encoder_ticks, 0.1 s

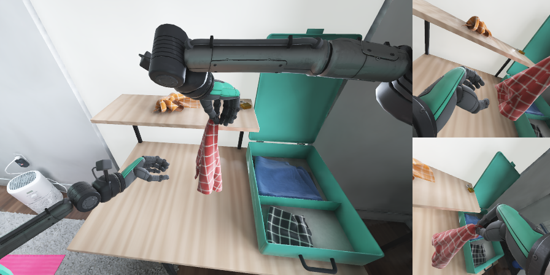R joints 110 9 -92 98 66 -113 114, 456 19 452, 14 -11 -98, 81 -56 18, 0, tips 16 44 124, 23 52 126, 4 48 125, -13 47 122, -27 49 109. L joints -24 58 -1 125 58 -16 62, 426 187 253, 27 -85 -46, -96 -29 -2, 35, tips 15 -22 124, 21 -71 125, 4 -72 125, -13 -72 122, -28 -74 109. Torso joints 367. Base. Head 6 37. Camera 98 10 676, 77 8 -63, 11 -99 0
3300,2155,1002,3162,2802,762,3345,0,16,44,124,23,52,126,4,48,125,-13,47,122,-27,49,109,1778,2707,2034,3467,2711,1864,2759,35,15,-22,124,21,-71,125,4,-72,125,-13,-72,122,-28,-74,109,367,0,0,2048,2118,2473

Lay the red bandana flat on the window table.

3335,2133,966,3133,2861,754,3405,0,18,74,109,19,32,117,5,41,120,-13,47,122,-27,49,109,1756,2600,2058,3490,2611,1820,2795,35,15,-22,124,21,-71,125,4,-72,125,-13,-72,122,-28,-74,109,366,0,0,2048,2119,2475
